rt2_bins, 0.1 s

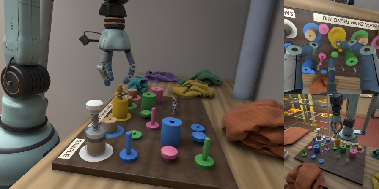R 299 -109 156, 0 1 -100, 53 85 1, 49, tips 0 -33 147, 28 16 146, -28 16 146. Base. Camera 368 -687 297, 3 95 -31, 100 -2 4

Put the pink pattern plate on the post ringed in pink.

0 124 122 115 128 129 126 165 128 128 128 128 128 128 128 128 128 128 128 128
